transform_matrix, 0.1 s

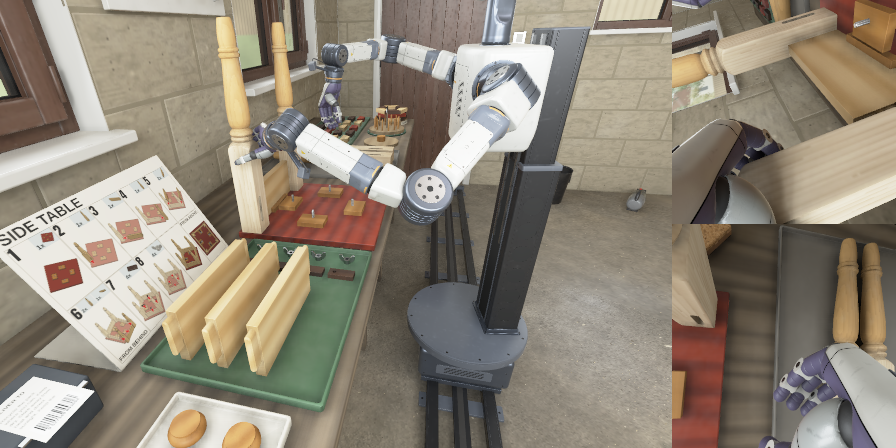R 513 -189 996, -37 39 -84, 65 -53 -54, 33, tips 15 23 124, 21 71 126, 4 71 125, -13 71 122, -28 73 109. L 715 222 1000, 89 -14 -43, 16 99 2, 54, tips 15 -11 124, 21 -80 125, 4 -80 125, -12 -80 121, -27 -78 109. Base. Camera 398 1115 1284, 8 -88 -47, -100 -8 -3
right matrix: 0.662 0.652 -0.370 0.513 0.748 -0.535 0.394 -0.189 0.059 -0.538 -0.841 0.996; gripper: 0.033; thumb: 0.015 0.023 0.124; index: 0.021 0.071 0.126; middle: 0.004 0.071 0.125; ring: -0.013 0.071 0.122; little: -0.028 0.073 0.109
left matrix: -0.421 0.161 0.893 0.715 0.090 0.987 -0.136 0.222 -0.903 0.024 -0.430 1.000; gripper: 0.054; thumb: 0.015 -0.011 0.124; index: 0.021 -0.080 0.125; middle: 0.004 -0.080 0.125; ring: -0.012 -0.080 0.121; little: -0.027 -0.078 0.109
base: 0.000 0.000 0.000

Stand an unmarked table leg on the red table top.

right matrix: 0.661 0.653 -0.369 0.511 0.748 -0.534 0.394 -0.189 0.060 -0.537 -0.841 0.996
left matrix: -0.422 0.168 0.891 0.713 0.094 0.985 -0.142 0.220 -0.902 0.024 -0.432 0.994; gripper: 0.039; thumb: 0.012 -0.047 0.115; index: 0.020 -0.062 0.122; middle: 0.004 -0.069 0.123; ring: -0.013 -0.076 0.121; little: -0.027 -0.076 0.109
